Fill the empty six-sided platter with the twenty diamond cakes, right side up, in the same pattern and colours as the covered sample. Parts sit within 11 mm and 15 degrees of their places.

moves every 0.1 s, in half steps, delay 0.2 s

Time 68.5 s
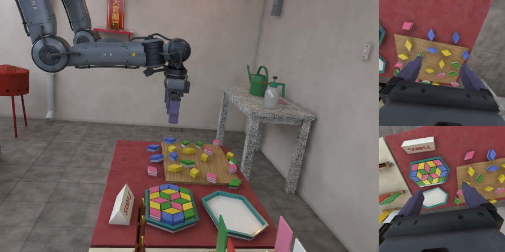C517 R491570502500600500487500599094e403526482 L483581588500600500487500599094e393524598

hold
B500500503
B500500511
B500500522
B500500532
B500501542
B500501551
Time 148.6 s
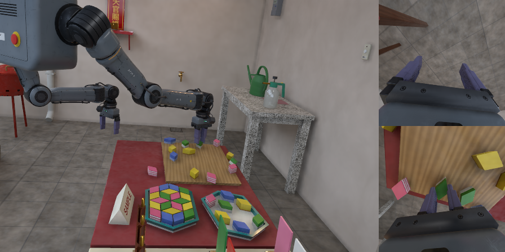C517 R524632623501600500422500438028e463564557 L403644661500600500417500556094e337587600

R521470419498488501500
R525484403498486501500
R529496397500484500497
R529500395500484500500
R529500395498484501500
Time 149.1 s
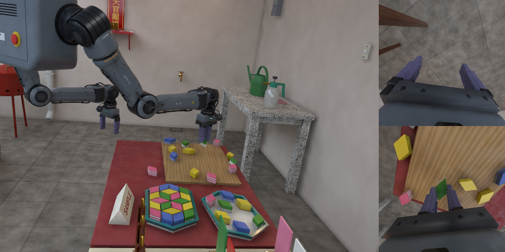C517 R529624604501600500428500430026e460572547 L404644661500600500417500556094e337587600

R527500396498482501500
R527500396500482500500
R529500395500484500500e492516460
R529500395500484500500
R527500396498484501500
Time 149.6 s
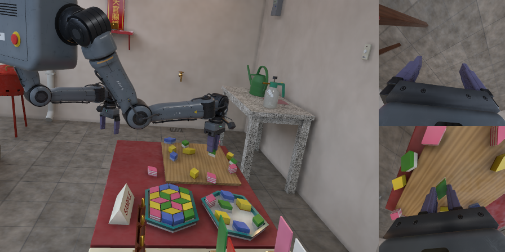C517 R537624575500600501441501419026e457579536 L404644661500600500417500556094e337587600

R527500396498484501500
R530500396500484500500
R529500395499484498500
R527500396499484498500
R529500395500484500500
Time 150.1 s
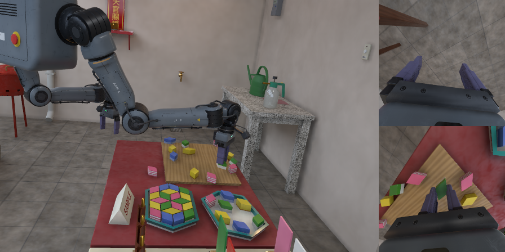C517 R544625545500600501454500411026e458581527 L404644661500600500417500556094e337587600

R529500395500484500500
R529500397500484500500
R526500400498484501500
R523500410497486500500
R521504425499488498500
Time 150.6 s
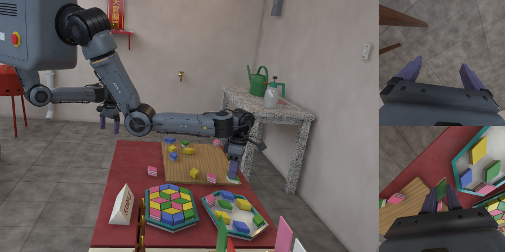C517 R552625516500600501469501405026e463579517 L404644661500600500417500556094e337587600

R515506446500492500500
R509508467500496500500
R504508483
R500504494500498500500
hold
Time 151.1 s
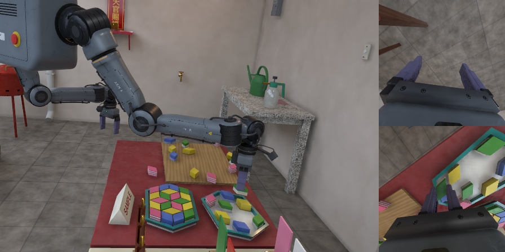C517 R556626500500600500477500403026e469575509 L404644661500600500417500556094e337587600

hold
hold
R498506501499500498500
R498512501
R497520500
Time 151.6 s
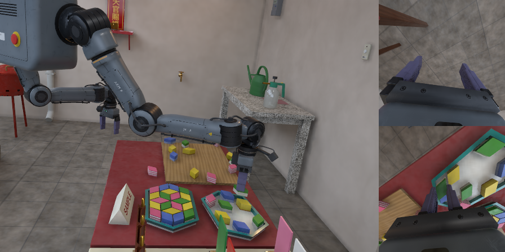C517 R556627500500600500478500402026e469575508 L404644661500600500417500556094e337587600

R500526500
R502526499
R502520499
R500510500
hold
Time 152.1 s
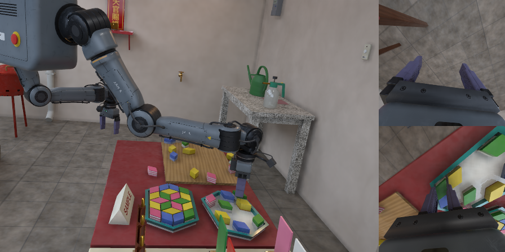C517 R556633500500600500478500402026e468576506 L403644661500600500417500556094e337587600

hold
R500500500500502500514
hold
hold
hold
hold
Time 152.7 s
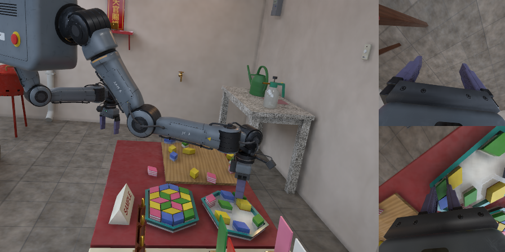C517 R556634500500600500477500403026e468576505 L404644661500600500417500556094e337587600

hold
R498494504
R495484512
R486480533
R472484563500502500500
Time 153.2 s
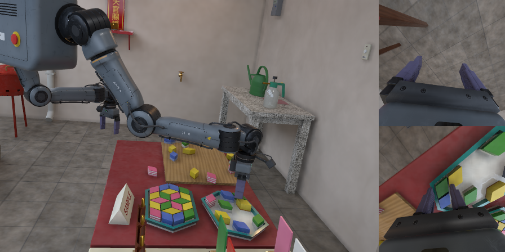C517 R555632500500600500477500403040e468576506 L404644661500600500417500556094e337587600

R460492586
R455498595500504500500
R455500598
R455500598501504502500
R456500600501504502500
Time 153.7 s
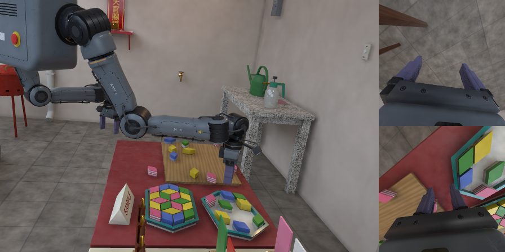C517 R546629521501600499475500403040e460581516 L403644661500600500417500556094e337587600

R456500600501504502500
R455500598500504500500e464510522
R455500598500504500500e469510519
R453502600
R456500600501504502500
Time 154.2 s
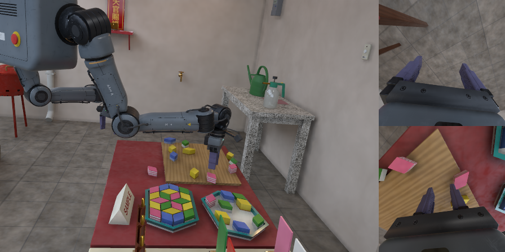C517 R534629549501600500471500404040e450585526 L404644661500600500417500556094e337587600

R456498600
R456500600500504500500
R455500598500504500500
R456500594
R461500585503502500500
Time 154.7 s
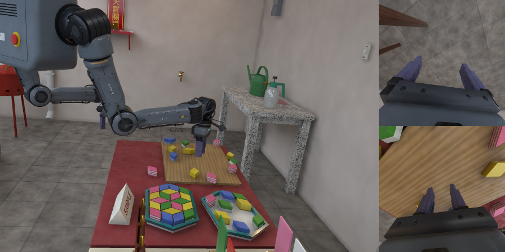C517 R523629574500600499468500405040e445585532 L404644661500600500417500556094e337587600

R467500570503504500500
R476500552
R484500534
R493498519
R498498507500500500500
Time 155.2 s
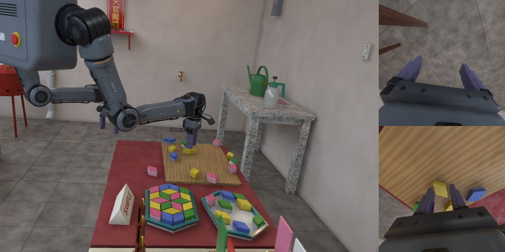C517 R513629596500600500466500406040e445584538 L403644661500600500417500556094e337587600

R500500500
hold
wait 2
R497510497
R495520497
R496522498
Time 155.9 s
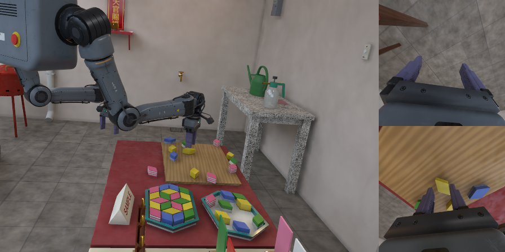C517 R512629598500600500466500406040e445583539 L404644661500600500417500556094e337587600

R499518498
R502510499
hold
hold
R498500501500500500497
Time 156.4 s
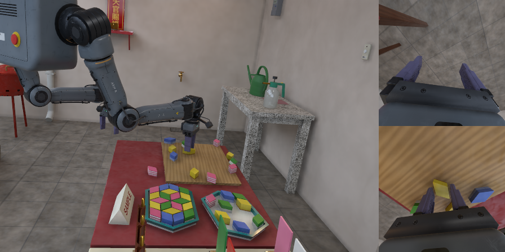C517 R511634597500600500466500406040e445584537 L404644661500600500417500556094e337587600

hold
R500500500
hold
hold
R500500500500500500497
hold
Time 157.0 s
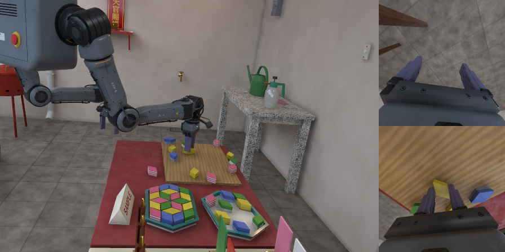C517 R511634597500600500466500406037e445584537 L404644661500600500417500556094e337587600

R500500500500500500497
hold
R500500500500500500497
hold
hold
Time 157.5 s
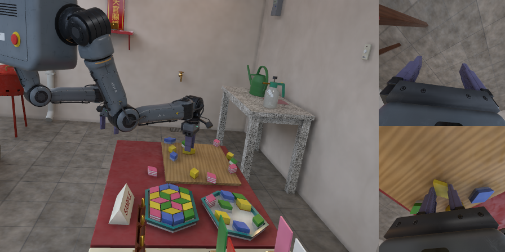C517 R511634597500600500466500406031e445584537 L404644661500600500417500556094e337587600

R500498500
R500486500500500500497
R502472496
R511462473
R519460445
R525474418498498501497
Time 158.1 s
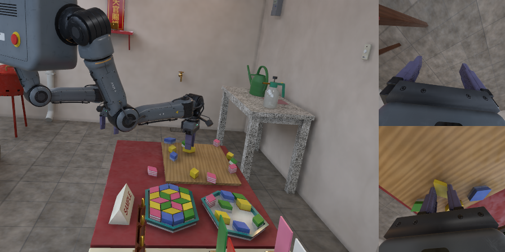C517 R511631597500600500466500406028e444584538 L403644661500600500417500556094e337587600

R530490405498496501500
R531496400500496500500
R531498400500496500500
R533500402498496501500
R533500402497496500500
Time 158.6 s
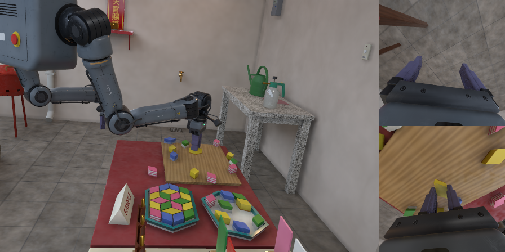C517 R518624575500600500468500405026e441586534 L404644661500600500417500556094e337587600

R531500400499496498500
R531500400500496500497
R531500400
R534498401499498498500
R534498401499496498500
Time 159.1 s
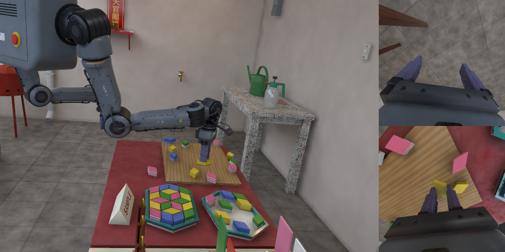C517 R527625547500600500471500404026e442587529 L403644661500600500417500556094e337587600

R531500400498496501500
R531500400498496501500
R533498402
R531498406499498498500
R527500412500496500500
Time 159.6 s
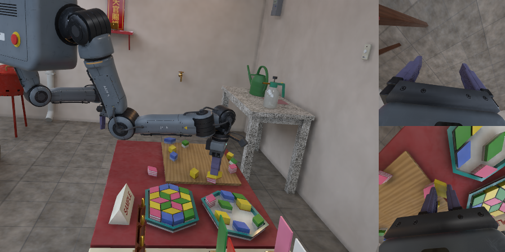C517 R536625519499600500475500403025e449585522 L403644661500600500417500556094e337587600

R523502425
R521504441499498498500
R513508460
R505510478
R502506490
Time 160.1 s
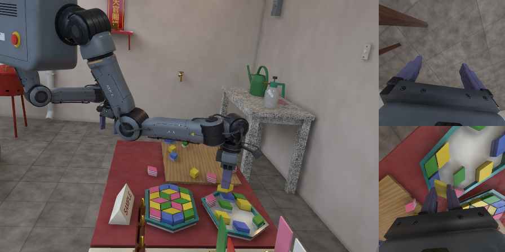C517 R543625497500600500477500403025e458582513 L404644661500600500417500556094e337587600

hold
hold
hold
R501506502
R501514502
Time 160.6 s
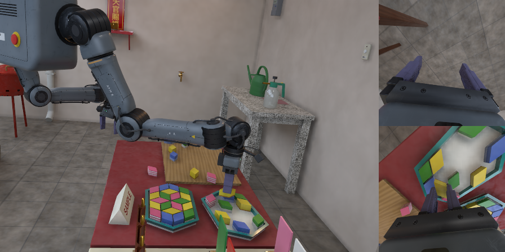C517 R544626494500600499477500403025e458582511 L404644661500600500417500556094e337587600

R500522500
R500528500502498499500
R500526500
R500518500
R500508500
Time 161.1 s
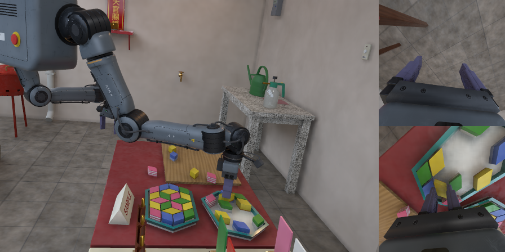C517 R544632494500600500478500402025e458582509 L403644661500600500417500556094e337587600

R500502500
hold
hold
R500500500500502500515
hold
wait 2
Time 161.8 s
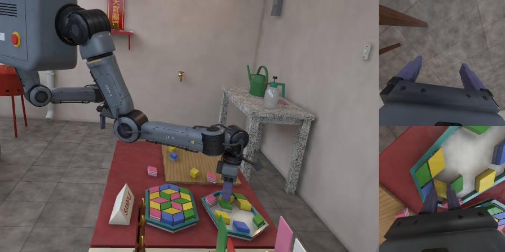C517 R544633494500600500478500402025e457582508 L404644661500600500417500556094e337587600

hold
hold
R498494504
R496484511
R487480534
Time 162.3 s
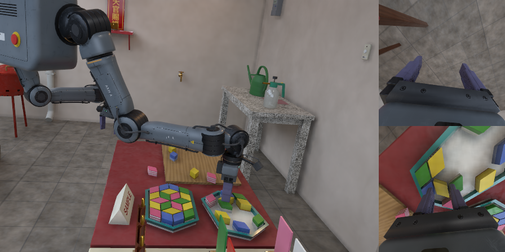C517 R544633494500600500477500403040e457582508 L404644661500600500417500556094e337587600

R473484564
R463492586e458516540
R456498597e453516537
R456500600e455514533
R459500600e459512529
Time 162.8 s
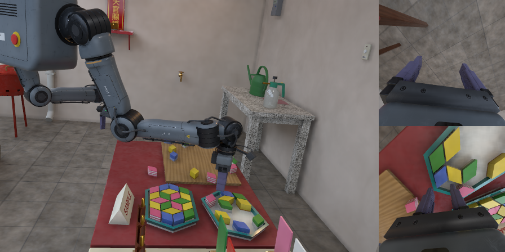C517 R538629507501600500477500403040e451585516 L404644661500600500417500556094e337587600

R459500600e462508527
R457500601501500502500e465506524
R456500600
R457500599
R457500599
